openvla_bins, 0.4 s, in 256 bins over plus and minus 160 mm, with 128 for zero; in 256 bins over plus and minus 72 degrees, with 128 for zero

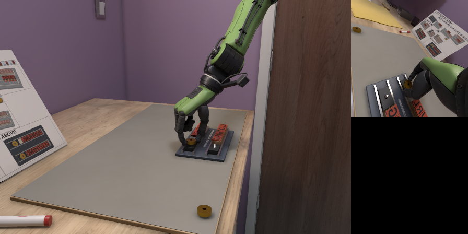R 42 58 760, 1 95 31, -94 11 -33, 11, tips 15 29 124, 15 67 125, 6 44 74, -10 40 66. Base. Camera 320, 0 -96 -29

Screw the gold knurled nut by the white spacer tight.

127 128 128 126 182 145 0 129 140 124 130 117 124 128 128 125 128 128 125 128 128 128
